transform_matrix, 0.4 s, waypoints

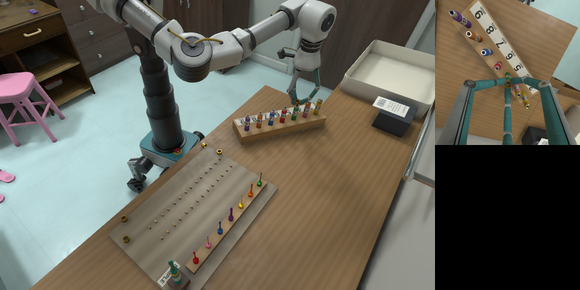R 633 6 133, 0 2 -100, 39 92 2, 13, tips 0 -10 199, 10 7 198, -13 8 199. Base. Camera 724 -790 724, -31 60 -74, 89 45 -1
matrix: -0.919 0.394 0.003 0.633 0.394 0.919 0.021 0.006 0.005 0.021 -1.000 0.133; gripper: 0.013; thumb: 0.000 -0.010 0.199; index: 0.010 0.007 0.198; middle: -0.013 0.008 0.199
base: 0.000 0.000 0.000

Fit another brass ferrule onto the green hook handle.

matrix: -0.918 0.394 -0.037 0.636 0.394 0.919 0.005 0.006 0.036 -0.010 -0.999 0.128; gripper: 0.001; thumb: -0.001 -0.002 0.196; index: -0.011 0.000 0.190; middle: 0.010 -0.001 0.190
